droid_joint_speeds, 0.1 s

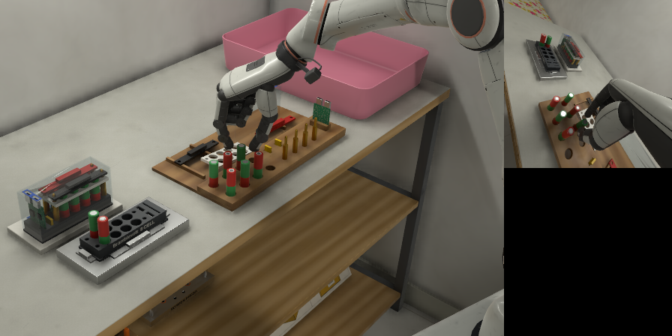R joints 3 29 89 31 56 -99, 715 100 861, 2 4 -100, 59 81 4, 15, tips 22 41 176, 21 92 178, 9 62 105, -14 57 94, -30 55 85. Torso joints 393. Camera -343 787 1604, 70 -47 -54, -54 -84 4

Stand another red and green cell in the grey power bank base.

[0.00, 0.01, 0.01, 0.02, -0.02, -0.01, 0.90, 0.001, 0.027, -0.009, 0.007, -0.035, -0.004, 0.000, 0.000, 0.000, 0.000, 0.000, 0.000, 0.000, 0.000, 0.000, 0.000]
